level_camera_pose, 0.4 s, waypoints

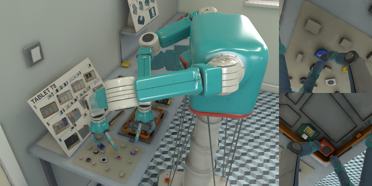R 13 798 845, 1 100 0, 91 -1 -42, 26, tips 0 -20 123, 92 0 112, 0 20 123, -93 0 111. L -182 801 784, 1 100 0, 67 -1 74, 12, tips 0 13 123, 92 0 112, 0 -13 123, -96 0 109. Base. Camera 837, -1 57 82, 100 1 0
R503699461501600500591499458026t500500500i500500500m500500500r500500500 L454700446501600500567499574012t500500500i500500500m500500500r500500500 B500500500

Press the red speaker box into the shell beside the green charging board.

R503700461500600500591500458011t500509500i504500497m500491500r497500498 L454703445501600500567499574025t500507500i504500496m500494500
